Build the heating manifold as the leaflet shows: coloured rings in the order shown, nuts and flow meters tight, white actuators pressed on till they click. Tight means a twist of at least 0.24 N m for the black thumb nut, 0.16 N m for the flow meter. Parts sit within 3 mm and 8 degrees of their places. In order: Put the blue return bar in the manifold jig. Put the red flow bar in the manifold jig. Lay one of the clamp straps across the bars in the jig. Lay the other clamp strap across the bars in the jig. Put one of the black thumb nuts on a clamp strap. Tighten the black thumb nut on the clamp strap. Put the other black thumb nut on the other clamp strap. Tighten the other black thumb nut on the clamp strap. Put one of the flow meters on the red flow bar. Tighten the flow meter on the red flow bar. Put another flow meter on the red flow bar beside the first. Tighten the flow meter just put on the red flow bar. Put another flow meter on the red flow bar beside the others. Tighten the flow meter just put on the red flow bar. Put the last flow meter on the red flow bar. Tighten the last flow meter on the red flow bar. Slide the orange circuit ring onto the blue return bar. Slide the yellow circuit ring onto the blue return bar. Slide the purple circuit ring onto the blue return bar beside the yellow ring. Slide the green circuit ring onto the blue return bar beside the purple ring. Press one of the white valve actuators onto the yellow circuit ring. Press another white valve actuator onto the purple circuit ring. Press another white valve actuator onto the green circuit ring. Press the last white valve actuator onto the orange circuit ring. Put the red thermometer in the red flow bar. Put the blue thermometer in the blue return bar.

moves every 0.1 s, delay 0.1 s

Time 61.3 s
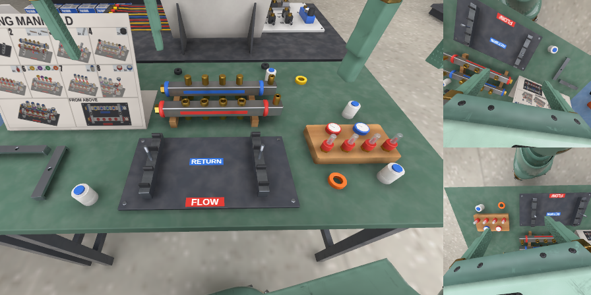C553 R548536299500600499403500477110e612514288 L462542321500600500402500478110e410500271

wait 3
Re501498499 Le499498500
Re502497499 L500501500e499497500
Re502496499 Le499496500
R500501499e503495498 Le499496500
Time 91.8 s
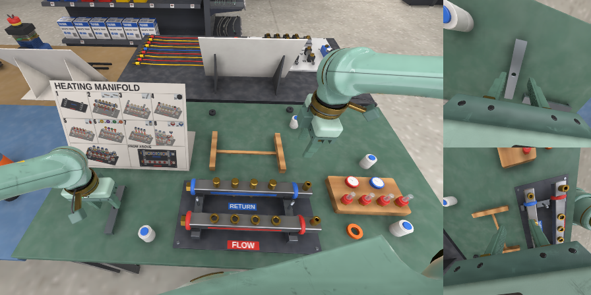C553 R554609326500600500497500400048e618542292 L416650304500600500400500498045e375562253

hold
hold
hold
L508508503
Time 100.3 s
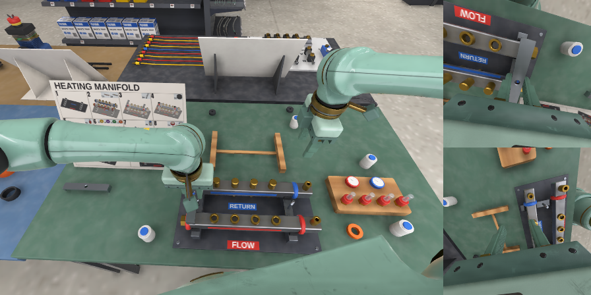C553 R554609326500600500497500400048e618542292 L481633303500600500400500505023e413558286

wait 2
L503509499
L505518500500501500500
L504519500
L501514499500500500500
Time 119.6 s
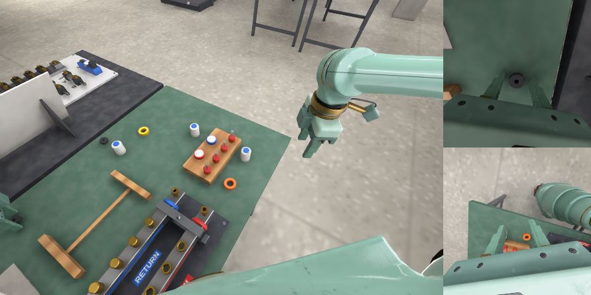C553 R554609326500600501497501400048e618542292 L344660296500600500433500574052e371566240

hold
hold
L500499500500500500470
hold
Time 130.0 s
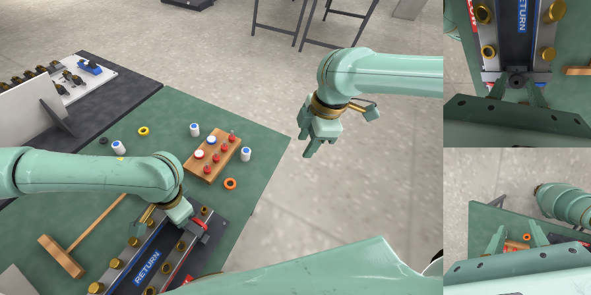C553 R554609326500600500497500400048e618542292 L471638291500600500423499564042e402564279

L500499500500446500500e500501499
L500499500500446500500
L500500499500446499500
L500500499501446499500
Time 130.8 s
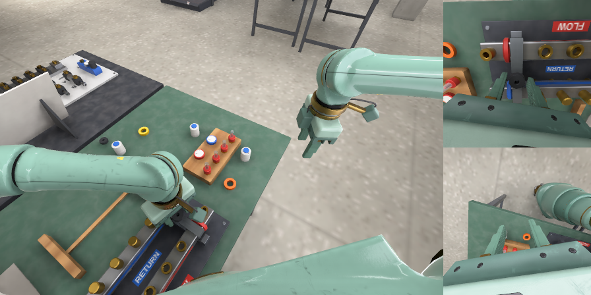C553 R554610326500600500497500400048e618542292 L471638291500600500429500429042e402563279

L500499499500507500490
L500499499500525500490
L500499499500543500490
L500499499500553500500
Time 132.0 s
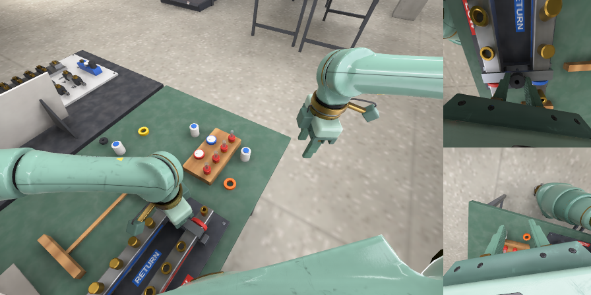C553 R554610326500600500497500400048e617542292 L471638291500600500442500582030e402565278

L499499500500554500500
L499499500500553500500
L499499500500554500500
L499499500500555500500
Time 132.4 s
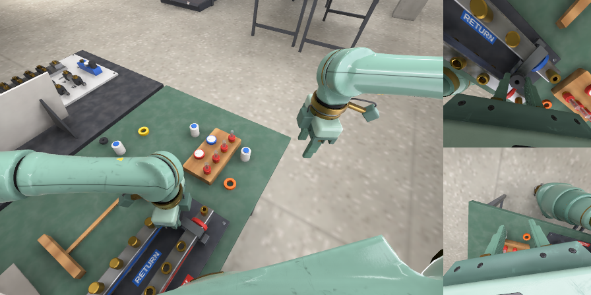C553 R554609326500600501497501400048e618542292 L471638291500600500519500598030e402566278

L499499500500554500500
L499499500500553500500
L499499500500554500500e498505497
L499499500500554500500
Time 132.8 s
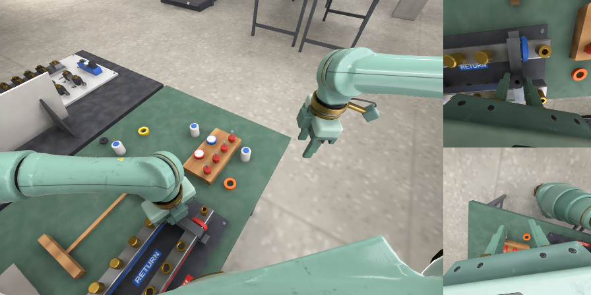C553 R554609326500600500497500400048e618542292 L471638291500600499584500554030e402567278

L499499500500554499500
L499499500500554499500
L499499500500554499500
L499499500500555499500
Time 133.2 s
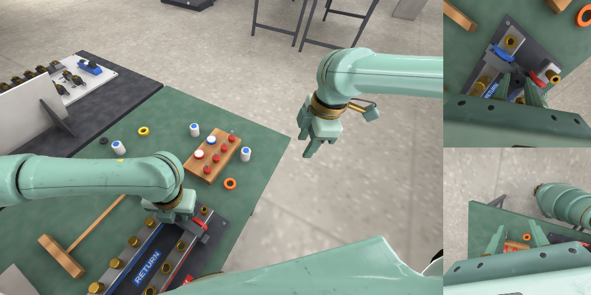C553 R554609326500600500497500400048e618542292 L471638291499600500597501477030e401568277

L500499500500554499500
L500499500500555499500
L500499500499554499500
L500499500499554500500e500504498
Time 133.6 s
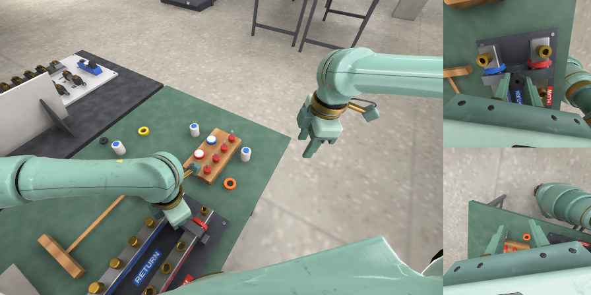C553 R554609326500600500497500400048e618542292 L471638291500600500550500414030e401569277

L500499500499550500500
L500499500499532500500
hold
L500499500499502500500
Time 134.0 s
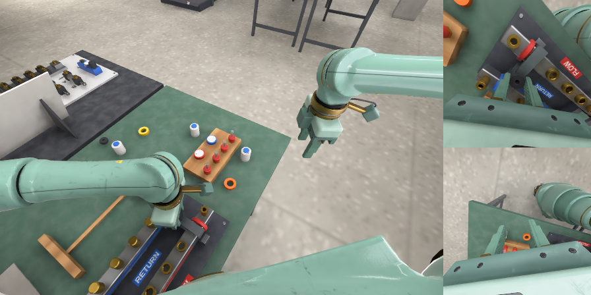C553 R554609326500600501497501400048e618542292 L471639291500600500486500401030e401570276

hold
hold
L500499500500498500514
L500499500500493500512
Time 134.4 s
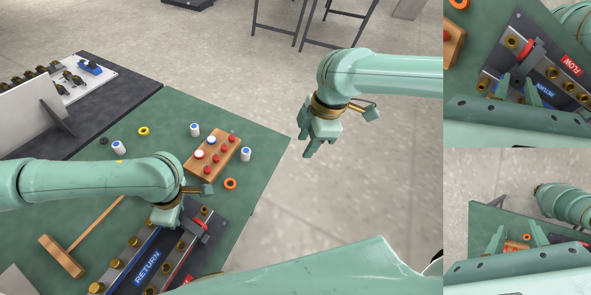C553 R554610326500600500497500400048e618542292 L471639291500600500484500401030e401570276

L500499499499475500500
L500500499499457500500
L500500499500448500500
L500500499500446500500
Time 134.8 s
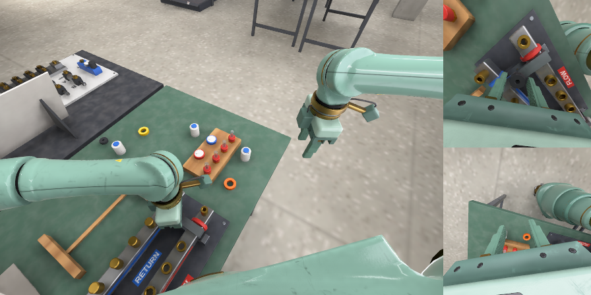C553 R554610326500600500497500400048e618542292 L471638291500600500519500402042e401570276

L500499500500445500500
L500499500500445500500
L500500500500446501500
L500500499500446501500
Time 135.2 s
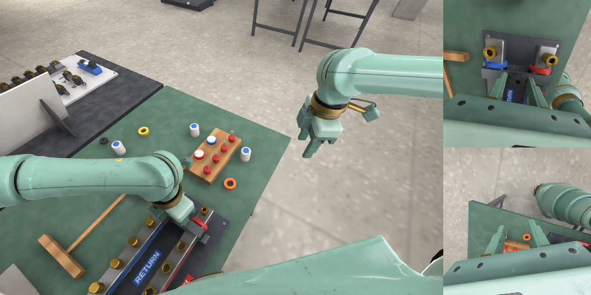C553 R554610326500600500497500400048e618542292 L471638291500600500584500446042e401568277

L500500499500446500500
L500499500500446500500e499501499
L500499500500446500500
L500500499500446500500
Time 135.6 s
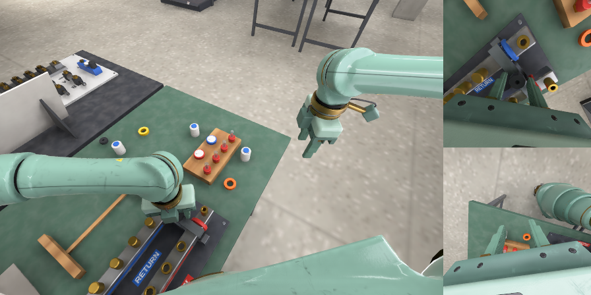C553 R554610326500600500497500400048e618542292 L471638291500600500597500523042e401568277

L500500499500446500500
L500500500500446500500
L500499500500446501500
L500499500500446501500
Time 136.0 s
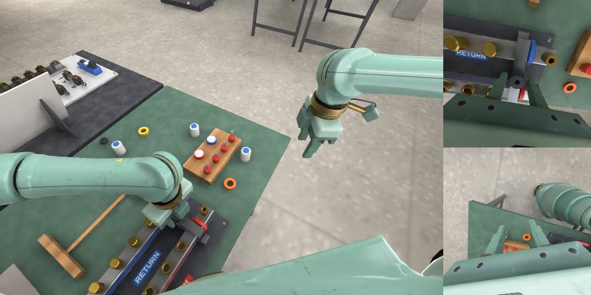C553 R554610326500600500497500400048e618542292 L471638291500600500551500586042e401567277

L500500500500446500500
L500500499500446500500
L500500499500446500500
L500499500500446500500
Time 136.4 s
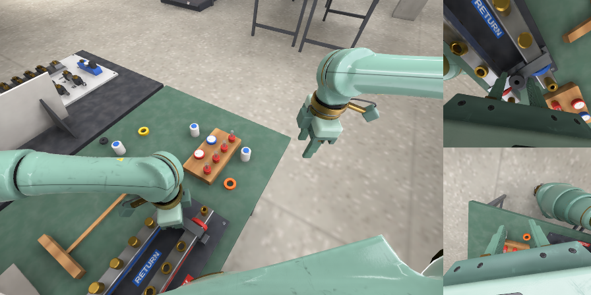C553 R554610326500600500497500400048e618542292 L471638291500600500473500596042e402566278

L500499500500446500500
L500500499500446500500
L500500499500446500500e499501499
L500499500500446500500
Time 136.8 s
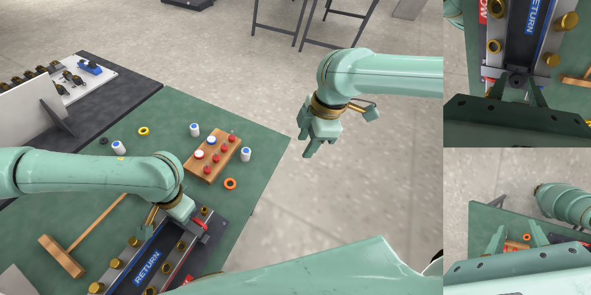C553 R554610326500600500497500400048e618542292 L471638291500600500412500548042e402564279

L500500500500446500500
L500500499500446500500
L500500499500446500500
L500499500500450500500
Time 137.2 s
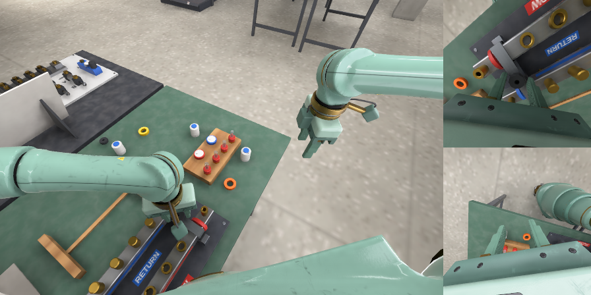C553 R554610326500600500497500400048e618542292 L471639291500600500405500470042e402564279

L500499500500468500500
L500499500500488500460
L500500500500500500460
L500500500500507500467
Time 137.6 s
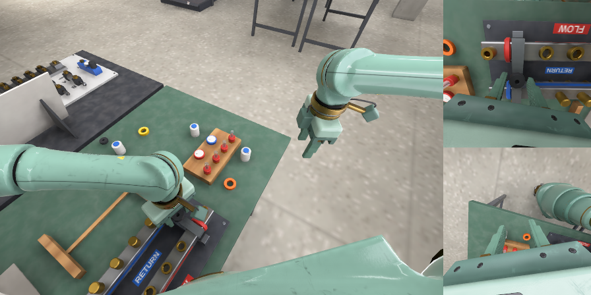C553 R554610326500600500497500400048e618542292 L471638291500600500430499429034e402563279

L500500499500525500500
L500500499500544499500
L500500499500553499500
L500500499500554500500e499505498
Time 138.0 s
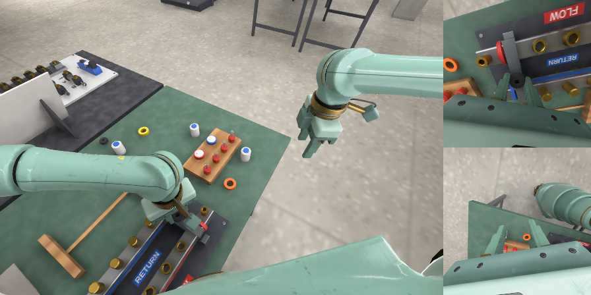C553 R554610326500600500497500400048e618542292 L471638291500600500410500457030e402563279

L500500499500553500500
L500500499500554499500
L499500499500555499500
L499500499500554499500
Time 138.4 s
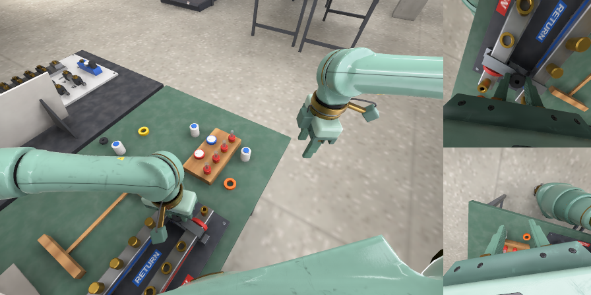C553 R554610326500600500497500400048e618542292 L471638291500600500406500535030e402565279

L499500499500554500500
L499500499500553500500
L499500499500553500500e498505497
L499500500500554500500
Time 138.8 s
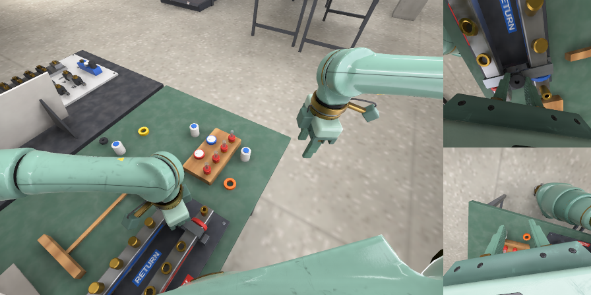C553 R554610326500600500497500400048e618542292 L471638291500600500460500592030e402565278

L499500500499555500500
L499500500500555500500
L499500500500553500500
L499500500499554500500
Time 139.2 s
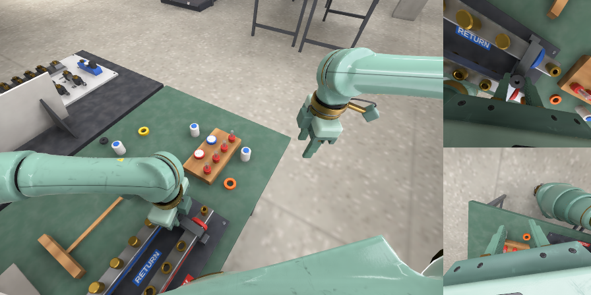C553 R554610326500600501497501400048e618542292 L471638291500600500539500592030e402567278

L499500500500555500500
L499500500500553500500
L499500500500554500500e499505497
L499500500500554500500
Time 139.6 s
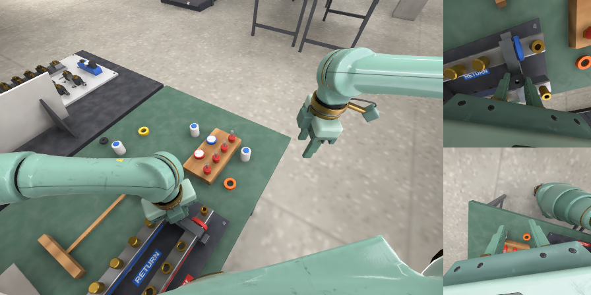C553 R554610326500600500497500400048e618542292 L471639291500600500593500537030e401567277

L499500500500555500500
L499500500500554500500
L499500500500554500500
L499500500500554500500
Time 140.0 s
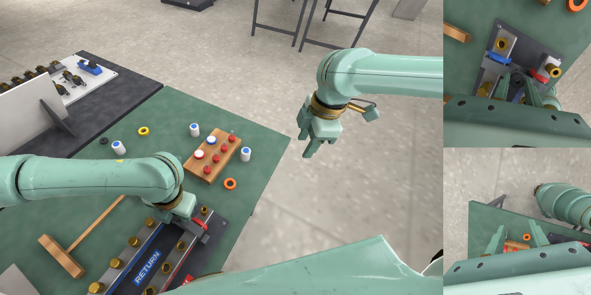C553 R554610326500600501497501400048e618542292 L471639291500600500591500458030e401568277

L500500500500553500500
L500500500500553500500e500505498
L500500500500554500500
L500500500500551500500
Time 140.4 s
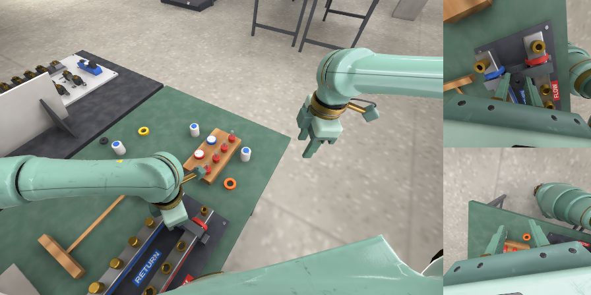C553 R554610326500600500497500400048e618542292 L471639291500600500534500406030e401569276

L500500500500532500500
L500500500500512500500
hold
hold
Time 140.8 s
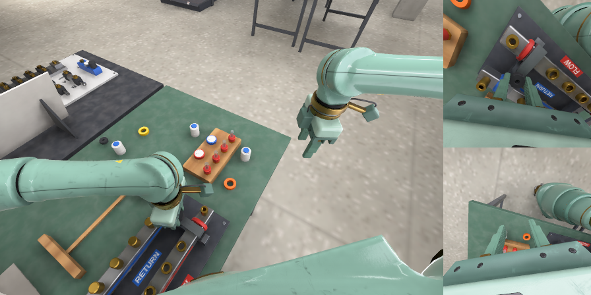C553 R554609326500600501497501400048e618542292 L471639291500600500486500401030e401570276

L500500500500498500515
L500500500500493500512
L500500500500475500500
L500500499500457500500
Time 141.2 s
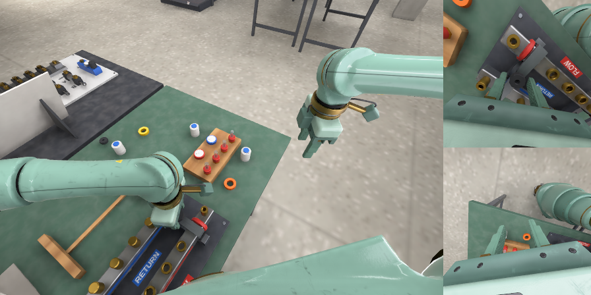C553 R554609326500600500497500400048e618542292 L471639291500600500490500401042e401570276

L500500499500448500500
L500499500500446500500
L500499500500445500500
L500500500500446500500
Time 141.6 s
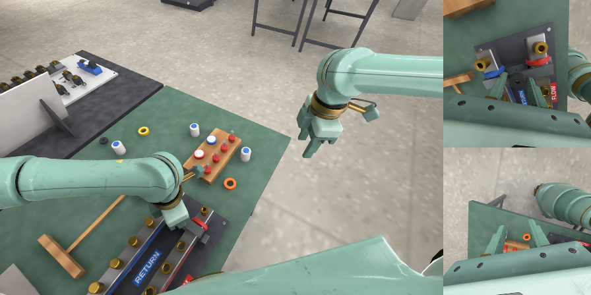C553 R554609326500600500497500400048e618542292 L471639291500600500557500418042e401569276

L500500499500446500500
L500499499500446500500
L500499499500446500500e499501499
L500500500500447500500
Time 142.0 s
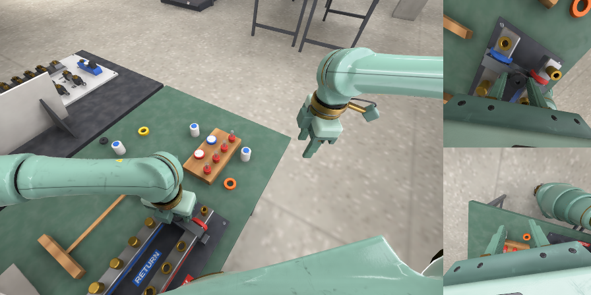C553 R554609326500600500497500400048e618542292 L471639291500600500599500485042e401568277

L500500500500446500500
L500500500500446501500
L500499499499446500500
L500499500500446500500
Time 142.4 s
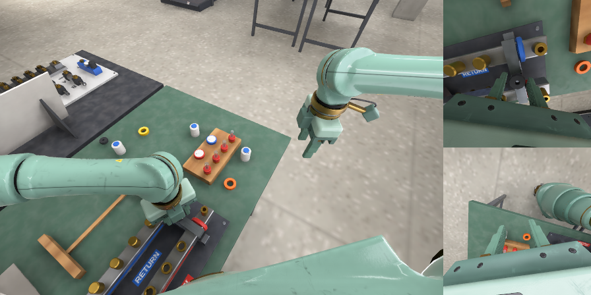C553 R554609326500600500497500400048e618542292 L471639291500600500580500560042e401568277

L500500500500446500500
L500500499500446500500
L500500499500446500500
L500500500500446500500
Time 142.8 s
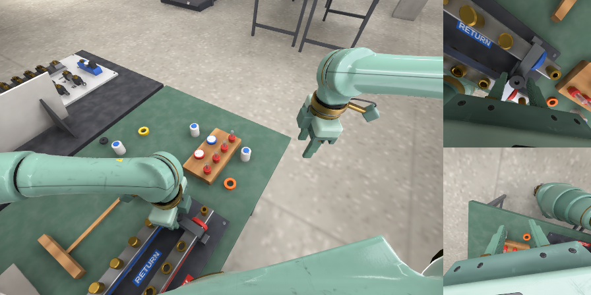C553 R554610326500600500497500400048e618542292 L471639291500600500512500599042e401566278

L500499500499445500500
L500499500499446500500
L500500500500446500500
L500500499500447500500e500501500
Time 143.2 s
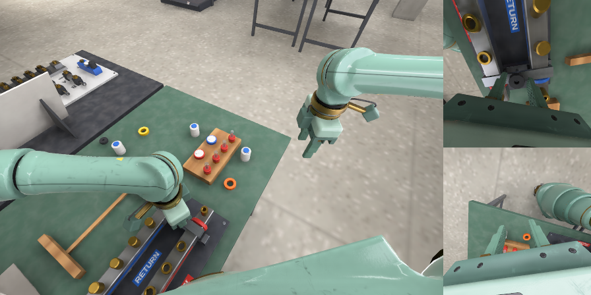C553 R554610326500600500497500400048e618542292 L471639291500600500437500577042e402565278

L500499499500446500500
L500499499500445500500
L500500500500446500500
L500500500499446500500
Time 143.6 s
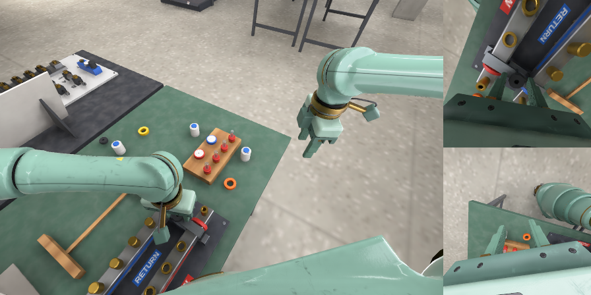C553 R554609326500600500497500400048e618542292 L471638291500600500400500508042e402564279

L500500500500446500500
L500499499500450500500
L500499499500468500500
L500499500500489500460
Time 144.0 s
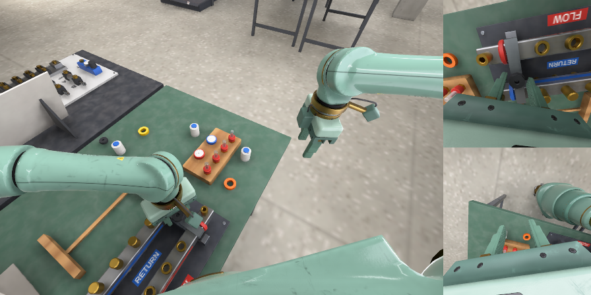C553 R554609326500600500497500400048e618542292 L471638291500600500423500436042e402563279

L500500500500500500460
L500500499500507500470
L500500499500525500500
L500500499500544500500e499504498
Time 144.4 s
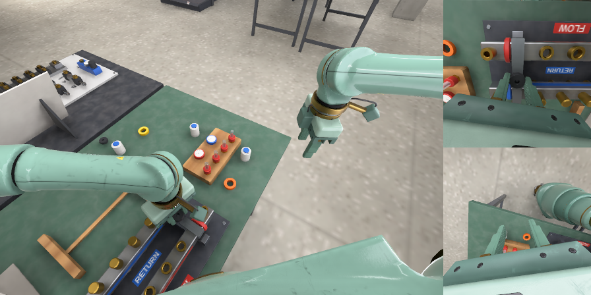C553 R554609326500600500497500400048e618542292 L471638291500600500428500431030e402563279

L500500499500553500500
L500500499500554500500
L500500499500554500500
L500500499500553500500
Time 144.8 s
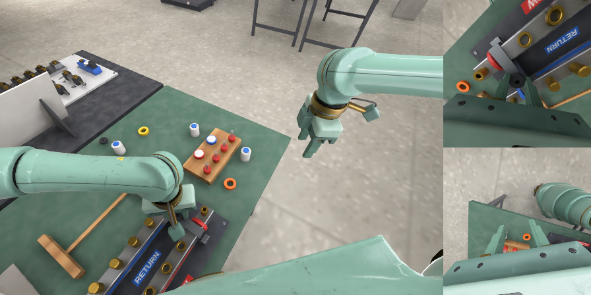C553 R554609326500600500497500400048e618542292 L471638291500600500400500496030e402564279

L499500499500553500500
L499500499500554500500e499505497
L499500499500555500500
L499500499500555500500
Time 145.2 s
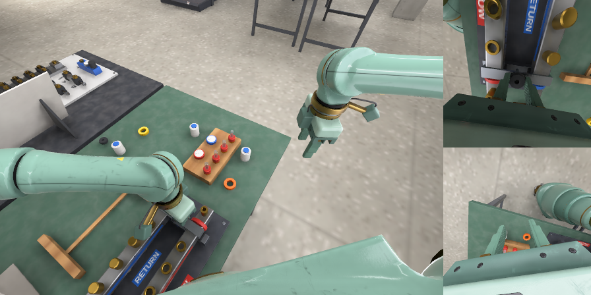C553 R554609326500600500497500400048e617542292 L471639291500600500427500568030e402565278

L499500499500554500500
L499500500500553500500
L499500500500554500500
L499500500500554500500
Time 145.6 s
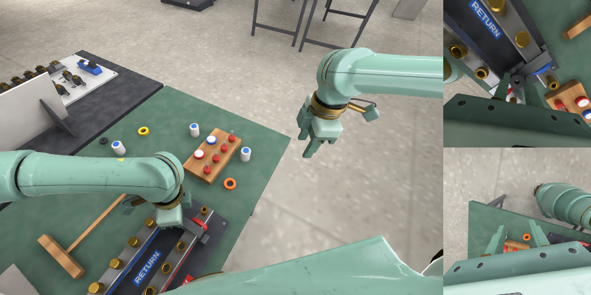C553 R554610326500600500497500400048e617542292 L471639291500600500499500600030e402566278

L499500500500554500500
L499500500500553500500
L499500500500554500500e498505497
L499500500500554500500
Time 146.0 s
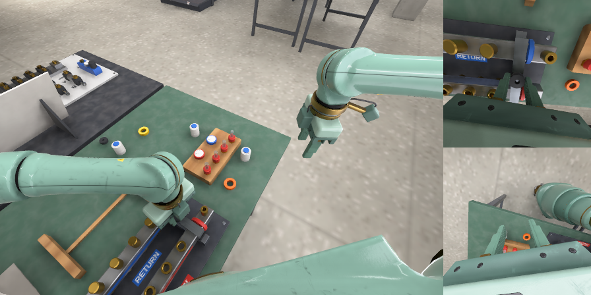C553 R554610326500600500497500400048e618542292 L471639291500600500571500570030e402567278

L499500500500555499500
L499500500500554499500
L499500500500554499500
L499500500500554499500
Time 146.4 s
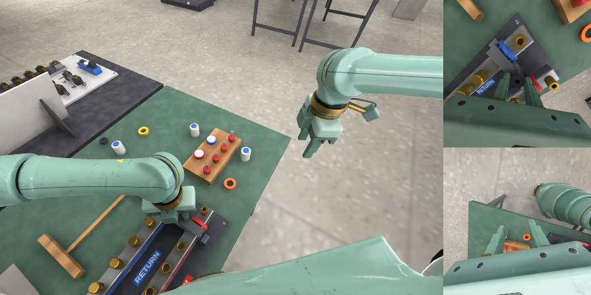C553 R554609326500600501497501400048e617542292 L471639291500600500600500498030e401568277

L499500500499554500500
L500500500499554500500
L500500500499554499500e499505497
L500500500499555499500
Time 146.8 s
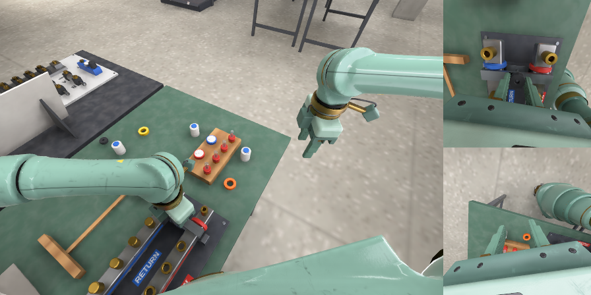C553 R554609326500600501497501400048e618542292 L471639291499600500568501427030e402568277

L500500500499554500500
L500500500499550500500
L500500500499532500500
hold
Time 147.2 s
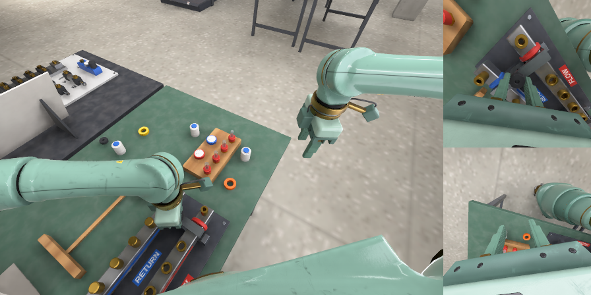C553 R554609326500600501497501400048e618542292 L471639291500600501496501400030e401570276

L500500500499502500500
hold
hold
L500500500499498500514
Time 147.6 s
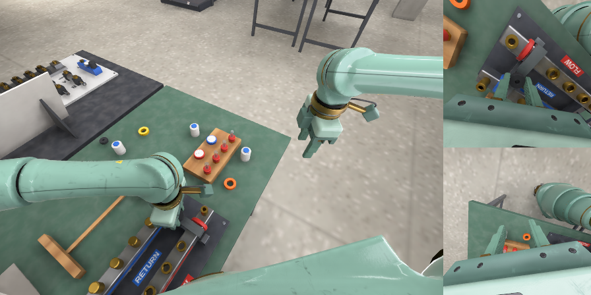C553 R554609326500600501497501400048e618542292 L471639291500600500485501401030e401570276

L500500500499493500512
L500500500499475500500
L500500499500457500500
L500500499500448500500
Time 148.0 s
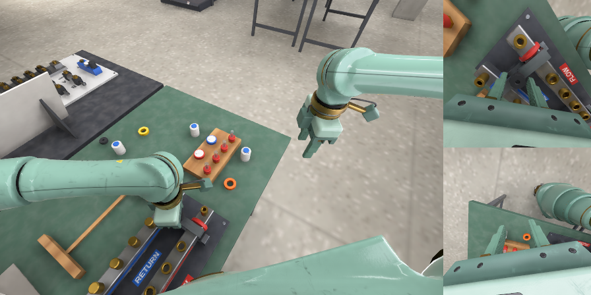C553 R554609326500600500497500400048e618542292 L471639291500600500510500401042e401570276

L500499499500447500500
L500499500500447500500
L500500500500447500500
L500500499500447500500e501501500
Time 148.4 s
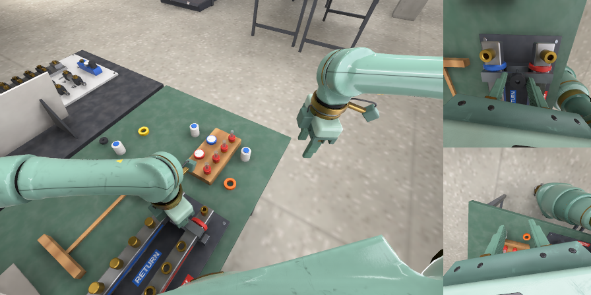C553 R554609326500600500497500400048e618542292 L471639291500600500578500437042e401569277

L500500499500446500500
L500500499500446500500
L500500500499447500500
L500499500499447500500
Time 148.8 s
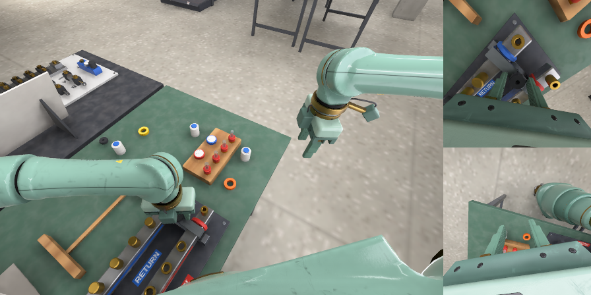C553 R554609326500600500497500400048e618542292 L471639291500600500599500512042e401568277

L500499500500446501500
L500499500500446501500
L500500500500447500500
L499500499500446500500
